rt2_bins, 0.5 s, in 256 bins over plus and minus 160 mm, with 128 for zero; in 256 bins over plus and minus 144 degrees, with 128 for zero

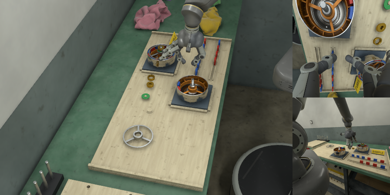R 540 189 120, 9 -3 -100, 91 40 7, 24, tips 0 -25 176, 30 124 157, 0 22 178, -30 122 160. Camera -224 1376 1174, 49 -56 -67, -78 -62 -6

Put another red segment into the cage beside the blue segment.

0 155 19 123 130 129 128 214 128 128 128 128 128 128 128 128 128 128 128 128
